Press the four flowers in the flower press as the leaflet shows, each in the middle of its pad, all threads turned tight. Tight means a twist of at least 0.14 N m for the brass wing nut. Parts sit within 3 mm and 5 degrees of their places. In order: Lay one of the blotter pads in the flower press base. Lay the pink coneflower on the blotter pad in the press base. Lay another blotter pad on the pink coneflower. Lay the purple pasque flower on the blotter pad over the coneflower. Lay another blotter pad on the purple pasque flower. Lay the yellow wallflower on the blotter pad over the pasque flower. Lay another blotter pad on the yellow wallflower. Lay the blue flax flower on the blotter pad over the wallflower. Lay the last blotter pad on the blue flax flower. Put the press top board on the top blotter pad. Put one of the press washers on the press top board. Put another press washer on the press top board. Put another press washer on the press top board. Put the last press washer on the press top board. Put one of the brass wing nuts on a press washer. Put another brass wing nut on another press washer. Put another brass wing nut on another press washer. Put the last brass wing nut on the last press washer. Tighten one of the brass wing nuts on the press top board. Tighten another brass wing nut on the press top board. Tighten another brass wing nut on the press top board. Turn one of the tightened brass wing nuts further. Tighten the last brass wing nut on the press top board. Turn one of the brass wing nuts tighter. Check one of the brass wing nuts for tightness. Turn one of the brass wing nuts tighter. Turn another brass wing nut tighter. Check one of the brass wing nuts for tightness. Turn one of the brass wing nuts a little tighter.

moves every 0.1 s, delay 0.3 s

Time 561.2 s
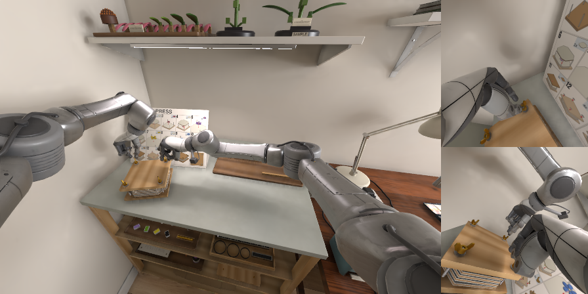C534 R437609383444582512420443517000t522548587i519552635m506547580r489543571e565578341 L401610389500600500600500503002t516463634i517436635m507453580r489456571e410542305 E483534

R500513498 L500509498
R500512498500501500500 L500507498
R500510499 L500505498
R500509499 L500504498500502500500
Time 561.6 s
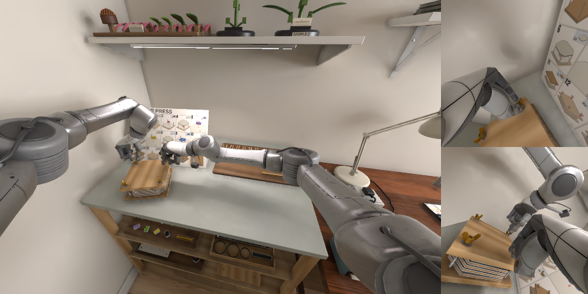C534 R438616383444582512420443517000t522548587i519552635m506547580r489543571e565583340 L401614389500600500600500504002t516463634i517436635m507453580r489456571e411544306 E483534

R500507499 L500502498500512500500
R500506498 L500500498500520500500
R500505498 L500499498501516500500
L500499498
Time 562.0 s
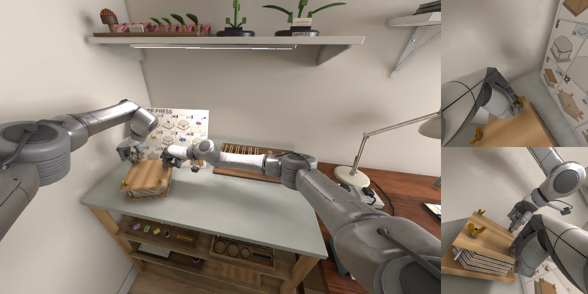C534 R437620383444582512420443518000t522548587i519552635m506547580r489543571e564587339 L401617390500600500600500501003t516463634i517436635m507453580r489456571e411546306 E483534

R499504499i500498499
hold
Ri500497499 Li499501500
hold
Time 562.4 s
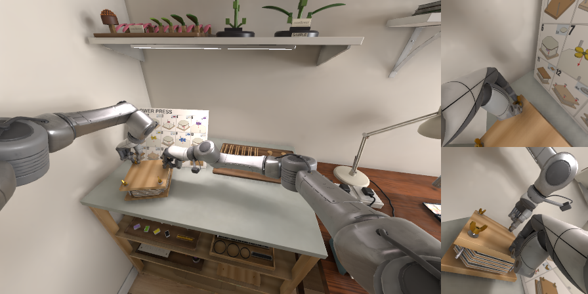C534 R438621384444582513420442518000t522548587i519553635m506547580r489543571e564588339 L401617390500600501599501483003t516464635i517435635m507453580r489456571e404543303 E483534

hold
Ri500496499
L500500499500507500500
L500500499500518500500i500502500
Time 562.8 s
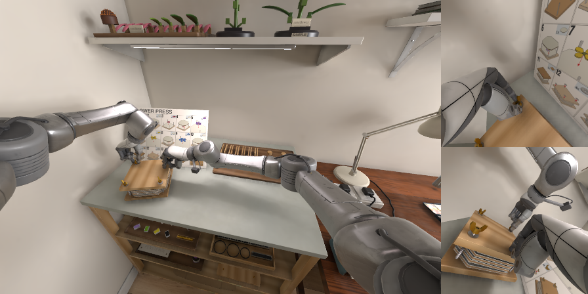C534 R437621384444582513420442518000t522548587i518553635m506547580r489543571e564589339 L401617390500600501599500483003t516464635i517435636m507453580r489456571e404543303 E483534

L499499499500527500500
L499499499500530500500
L500499499500530500500
L500499499500530499500i500502499
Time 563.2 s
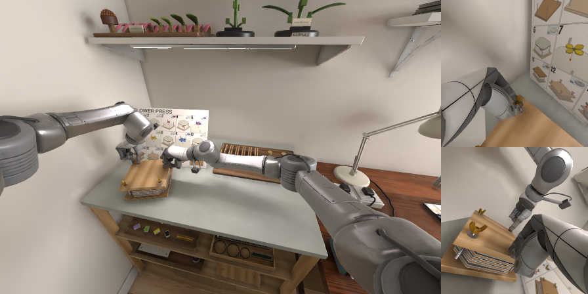C534 R437621383444582513420442518000t522548587i518552635m506547580r489543571e563589339 L401617390499600501594501466003t516464635i517435636m507453580r489456571e400541301 E483534

L500499499500530499500
L500499499500530500500t500498499
L500499499501527500500i500503499
L500499499501522499500
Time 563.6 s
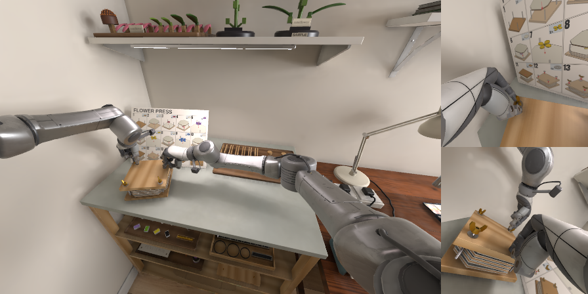C534 R437621384444582513420442518000t522548587i519552634m506547580r489543571e564589339 L401617390500600500571500429004t516464635i517435636m507453580r489456571e389539295 E483534

L499499499500515499500
Li500505499
hold
Li501506498
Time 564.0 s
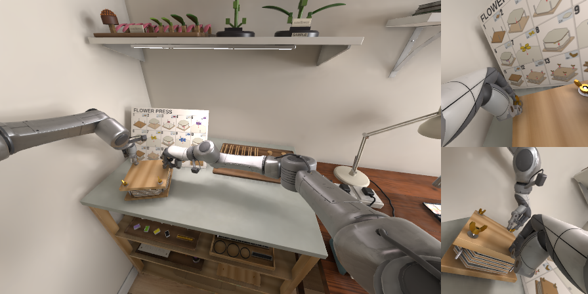C534 R437621384444582513420442518000t522548587i519552634m506547580r489543571e564589339 L401617390500600501542501409004t516464634i517434636m507453580r489456571e381540289 E483534

Lt501497500
L500499499500505500500
L500499499500512500500i501506498
L500499499500513500500
L500499499501508500500t501497499i501507498
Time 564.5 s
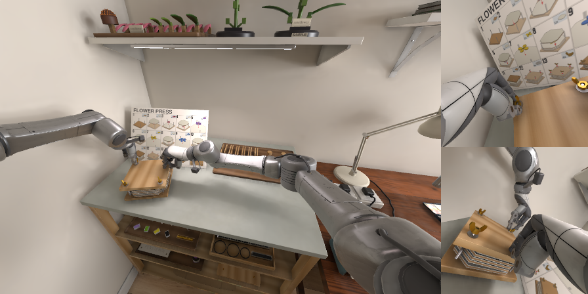C534 R437620384444582513420442518000t522548587i519552634m506547580r489543571e564588339 L401617390500600500540500408004t516464634i517434636m507453580r489456571e380541288 E483534

Li501508498
L500499499t501496499
Li501508498
hold
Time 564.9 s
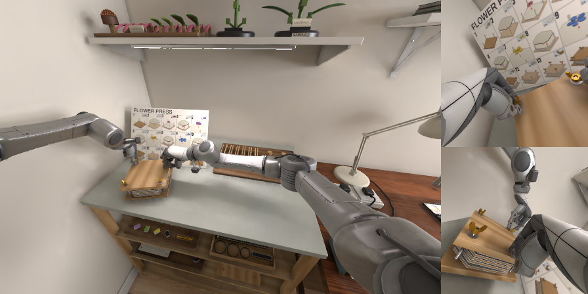C534 R437620384444582513420442518000t522548587i519552634m506547580r489543571e564588339 L401617390500600501527501404004t516464635i517434636m507453580r489456571e378543286 E483534

L500499499500505500500i501509498
L500499499499513500500t501496499i501509497
Ri500498499 L500499499500514500500
Li502510497
Ri500499499 L500499499500503500500i502511497
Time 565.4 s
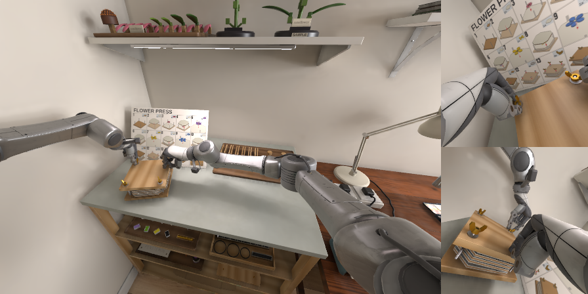C534 R437620384444582513420442518000t522548587i519552635m506547580r489543571e564588339 L401617390500600501525501403004t516464635i517434636m507453580r489456571e377543286 E483534

Lt501496499
Ri499500500 Li502513496
L500499499500506500500t501495499
L500499499500514500500i502514496
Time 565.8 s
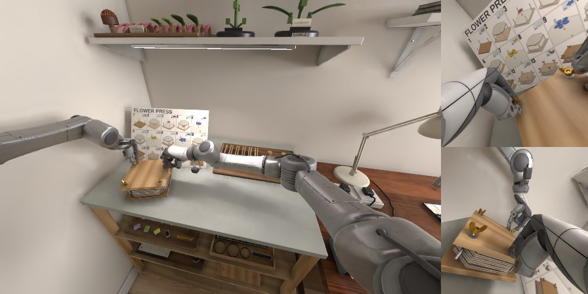C534 R437620384444582513420442518000t522547587i519551634m506547580r489543571e564588339 L401617390500600501514501401005t516464634i516433636m507453580r489456571e376545285 E483534

Ri500499499 L500499499500515500500
L500499499501510500500i503517495
Li503519494
Ri500501500 L500499499i504521494
